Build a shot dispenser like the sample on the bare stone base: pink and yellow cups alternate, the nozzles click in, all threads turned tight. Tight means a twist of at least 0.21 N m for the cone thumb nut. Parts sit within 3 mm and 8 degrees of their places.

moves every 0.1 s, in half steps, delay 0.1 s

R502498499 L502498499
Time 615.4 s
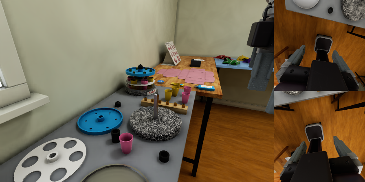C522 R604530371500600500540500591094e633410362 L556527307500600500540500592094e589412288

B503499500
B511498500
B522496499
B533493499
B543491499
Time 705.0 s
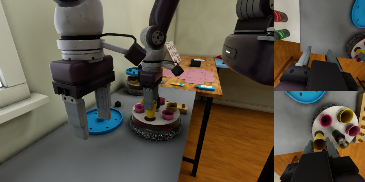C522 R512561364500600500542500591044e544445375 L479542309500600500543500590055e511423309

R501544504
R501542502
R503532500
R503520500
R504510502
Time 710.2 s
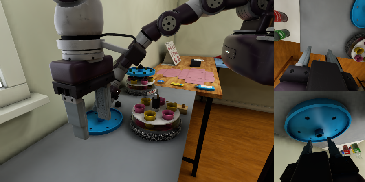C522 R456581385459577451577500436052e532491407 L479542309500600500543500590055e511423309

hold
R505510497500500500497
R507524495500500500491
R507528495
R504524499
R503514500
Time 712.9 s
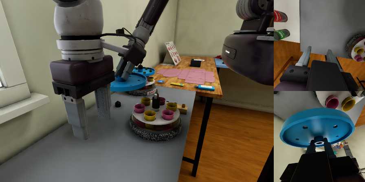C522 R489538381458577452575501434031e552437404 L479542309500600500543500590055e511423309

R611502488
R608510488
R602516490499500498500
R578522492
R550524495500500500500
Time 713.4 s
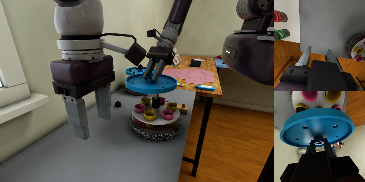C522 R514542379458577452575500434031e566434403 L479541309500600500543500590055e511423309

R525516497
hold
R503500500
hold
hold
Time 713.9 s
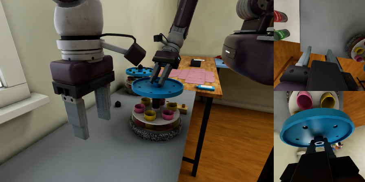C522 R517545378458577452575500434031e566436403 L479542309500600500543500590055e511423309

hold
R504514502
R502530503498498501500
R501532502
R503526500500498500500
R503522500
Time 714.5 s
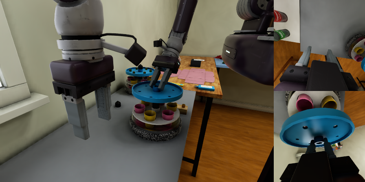C522 R517551379458576451576500435031e564442404 L479542309500600500543500590055e511423309

R504520499
R503516500
R504516502
R504510502
hold
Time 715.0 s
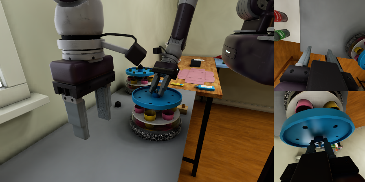C522 R517556379458576451576500435031e562446404 L479542309500600500543500590055e511423309

hold
R503498500500500500500
hold
hold
hold
hold
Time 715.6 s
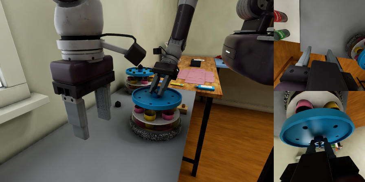C522 R517556379458576451576500435031e562446404 L479542309500600500543500590055e511423309

hold
hold
hold
R503498500500500500517
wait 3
R505494504
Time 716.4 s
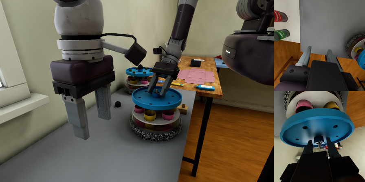C522 R517556379458576451576500435048e562446404 L479542309500600500543500590055e511423309

R515480514
R521462527502500499500
R516446545503500498500
R497444558505500497500
R460466565509500492500
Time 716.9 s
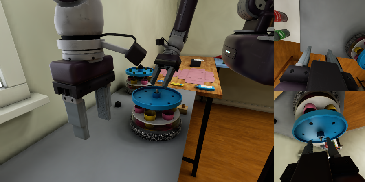C522 R519545388459578453576501435048e566436408 L479541309500600500543500590055e511423309

R427490563511500488503
R411502562514500488500
R410508563515500490500
R414516562515500490500
R417526560515500490500
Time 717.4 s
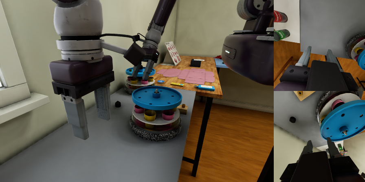C522 R497546404469587462577499436051e551438415 L478542309500600500543500590055e511423309

R424544555513500491500
R431560551511500492500
R439576545511502495500
R449586538509502496500
R457588532508500497500
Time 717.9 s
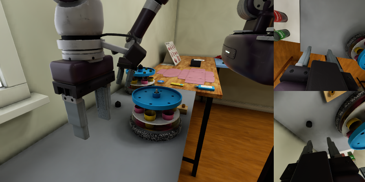C522 R478564417476593470577499436051e537459420 L479542309500600500543500590055e511423309

R463582528508500497500
R474568518
R487550509503502500500
R498526504
hold
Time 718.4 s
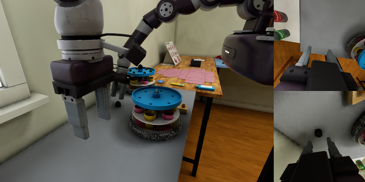C522 R472580421479594474577499436051e533479421 L479542309500600500543500590055e511423309

R500498500
hold
hold
R503502500500500500496
R503516498
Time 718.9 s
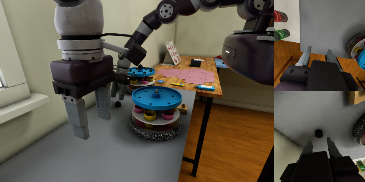C522 R472580421478594474576500435047e533479421 L479542309500600500543500590055e511423309

R503532498500500500496
R502540499
R502538499
R502522499
R502506499
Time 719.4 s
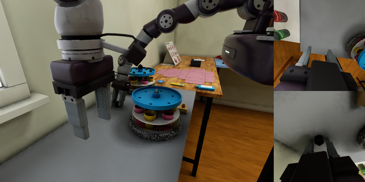C522 R472589421479594474577499436043e534489420 L479542309500600500543500590055e511423309

hold
R503498500501500502460
R503498500500500500460
R503498500500500500469
hold
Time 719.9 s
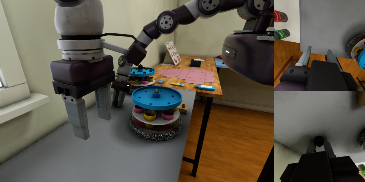C522 R472589421478594474576500436031e534489420 L479542309500600500543500590055e511423309

hold
hold
R508476494500496500500
R515454487500490500500
R526432477500482500500
R537420469499476498500
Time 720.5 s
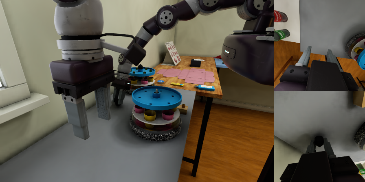C522 R473583419479594473580501439031e533478419 L479542309500600500543500590055e511423309

R543410463499472498500
R544410462499470498500
R544410462499470498500
R546412461499470498500
R550418456498466497500
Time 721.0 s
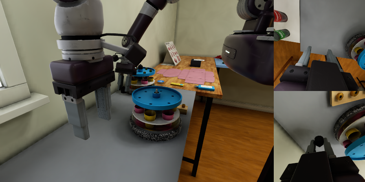C522 R484560410486594469592501461031e538452415 L479542309500600500543500590055e511423309

R553426453498464497500
R556436451499464498500
R558450450499464498500
R559466449499464498500
R562480449499464498500
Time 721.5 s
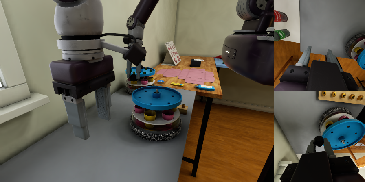C522 R498544397497594466600501492031e545436407 L479542309500600500543500590055e511423309

R562492449499464498500
R563500447499464498500
R561504448499466498500
R557508453499468498500
R544514465500476500500
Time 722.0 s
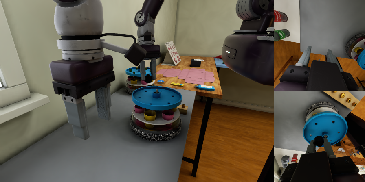C522 R514543383508594467597500524031e548431399 L479542309500600500543500590055e511423309

R530518479500484500500
R516512491
R506504498
hold
R503498500
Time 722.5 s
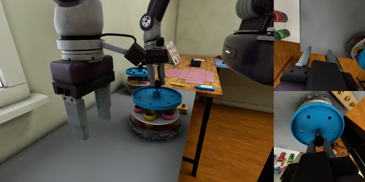C522 R519547379512594468594500534031e548433397 L479542309500600500543500590055e511423309

hold
hold
R503508500
R504516499
R503520500
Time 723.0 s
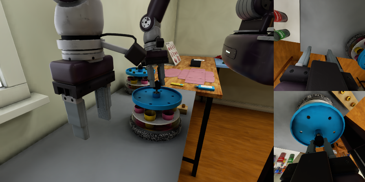C522 R519548379512594468594500534031e547434397 L479542309500600500543500590055e511423309

R503518500
hold
hold
R504500502500500500510
hold
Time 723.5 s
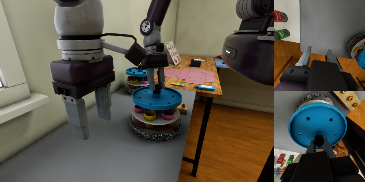C522 R519551379512594468594500534031e546436397 L479542309500600500543500590055e511423309

hold
R503500500
hold
R501500502507500503500
R501500504513498505500
R502500506520498508500
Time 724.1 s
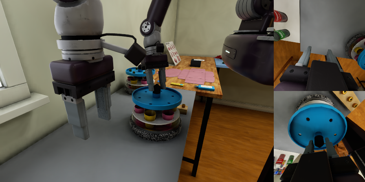C522 R519551379511595472594500534041e546435395 L479542309500600500543500590055e511423309

R502502506526500509500
R501502504528500509500
R501500504527500511500
R501500504523500508500
R500498503517500507500
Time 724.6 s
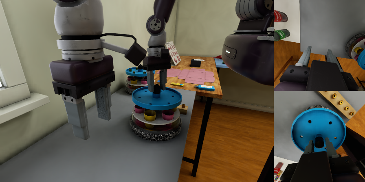C522 R519552380503600494594500534041e548432387 L479542309500600500543500590055e511423309

hold
hold
hold
R502498503500500500487
hold
R503498500
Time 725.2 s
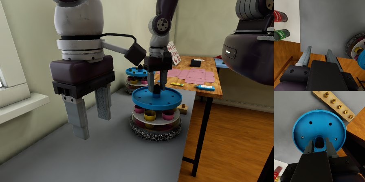C522 R519552380500600500594500534041e548432386 L479542309500600500543500590055e511423309

hold
hold
hold
R503500500500524500500
R503500500501564502495
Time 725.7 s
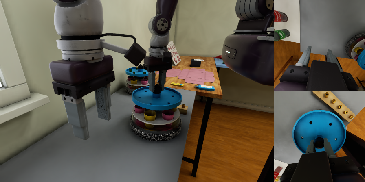C522 R519552380500600500596500528031e548432386 L479542309500600500543500590055e511423309

R503500500501592502500
R503500500500600500500
R503500500500602500500
R503500500501602502500
R501500502501602502500
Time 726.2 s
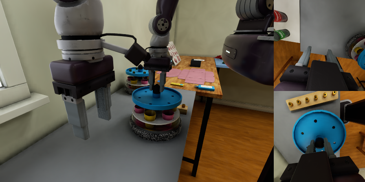C522 R519552380500600500581500441031e548432386 L479542309500600500543500590055e511423309

R501500502500602500500
R501500502501580502510
R501500502503538500508
R501500502500510500500
hold
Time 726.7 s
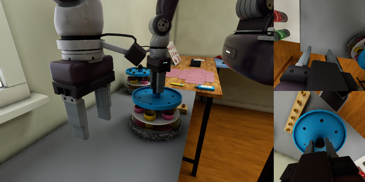C522 R518552380500600500537500407039e548432386 L478542309500600500543500590055e511423309

R503498500500476500500
R503498500500434500500
R503498500500406500500
R503498500500398500500
R503498500500398500500
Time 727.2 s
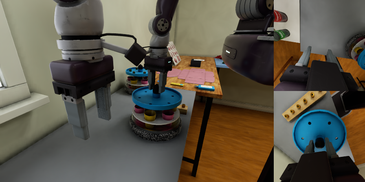C522 R519552380500600500583500445039e548432385 L479542309500600500543500590055e511423309

R504498502500396500500
R504498502499396498500
R503498500499398498500
R501498502498398501500
R501498502498396501500
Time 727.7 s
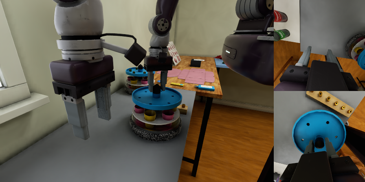C522 R519552380500600500593500538039e548432386 L479542309500600500543500590055e511423309

R503500500500396500500
R503500500500396500500
R503498500499398498500
R503498500499398498500
R503498500500396500500
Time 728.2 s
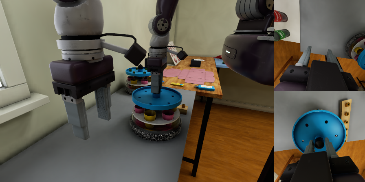C522 R518552380500600500521500598039e548432386 L479542309500600500543500590055e511423309

R503498500500396500500
R503498500500398500500
R503498500500398500500
R504498502500396500500
R504500502498396501500
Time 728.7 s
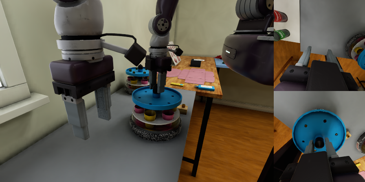C522 R519552380500600500431500572039e548432385 L479542309500600500543500590055e511423309

R501500502498396501500
R501498502500398500500
R503498500500398500500
R503498500500396500500
R503498500500396500500
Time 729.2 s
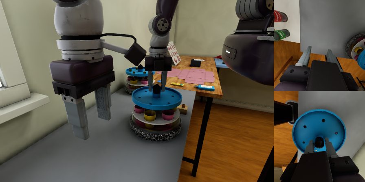C522 R519552380500600500401500484039e548432386 L479542309500600500543500590055e511423309

R503498500500398500500
R503498500500398500500
R503498500500396500500
R503500500500396500500
R504500502498398501500
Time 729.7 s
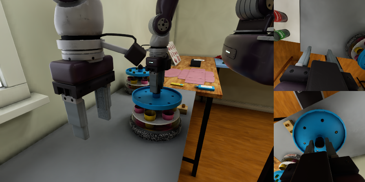C522 R519552380500600501458501409039e548432385 L479542309500600500543500590055e511423309

R501498502497420500500
R501498502500460500500
hold
hold
R503498500500502500488
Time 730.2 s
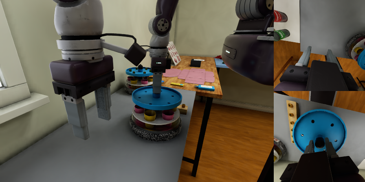C522 R518552380500600500493500400039e548432385 L479542309500600500543500590055e511423309

hold
R504496502
R504496502
R504496502500508500495
R504496502500546500500
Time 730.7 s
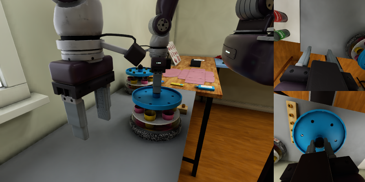C522 R518552380500600500491500400031e548432385 L478542309500600500543500590055e511423309

R504496502500588500500
R504496502500606500500
R504496502500610500500
R503496500501612502500
R503496500501612502500
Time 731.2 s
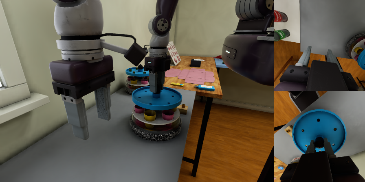C522 R519552380500600500414500448031e548432385 L479542309500600500543500590055e511423309

R503496500500610500500
R503496500500610500500
R503496500500612500500
R503496500500612500500
R503496500501610502500
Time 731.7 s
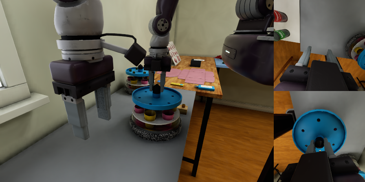C522 R519552380500600500412500548031e548432386 L479542309500600500543500590055e511423309

R501496502501610502500
R501496502500610500500
R501496502500610500500
R501496502503610500500
R501496502503610500500
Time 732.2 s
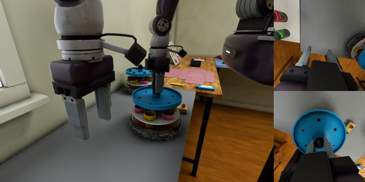C522 R519552380500600500496500600031e548432385 L479542309500600500543500590055e511423309

R501496502500612500500
R501496502501612502500
R501496502501610502500
R501496502501610502500
R502496503501610502500
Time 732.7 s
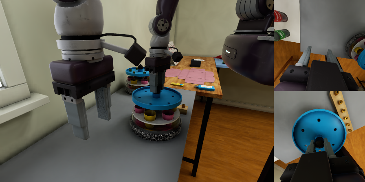C522 R519552380500600500584500554031e548432385 L479542309500600500543500590055e511423309

R502496503501606502500
R502496503500580500500
R502496503500552500500
R502496503503538500500
R502496503503536500500
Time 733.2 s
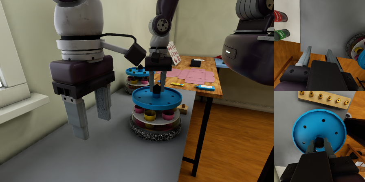C522 R519552380500600500599500489031e548432385 L479542309500600500543500590055e511423309

R502496503500536500500
R502496503500542500500
R502496503501566502500
R502496503501594502500
R502496503500608500500
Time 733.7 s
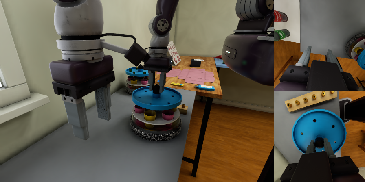C522 R519552380500600500578500437031e548432386 L479542309500600500543500590055e511423309

R502496503502602499510
R504496502503564500508
R504498502
R504500502500502500500
R503500500500492500500
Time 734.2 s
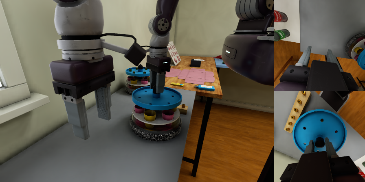C522 R518552380500600500539500408039e549432386 L479542309500600500543500590055e511423309

R503498500500456500500
R503498500500418500500
R504498502499400498500
R504500502499396498500
R503498500498396501500
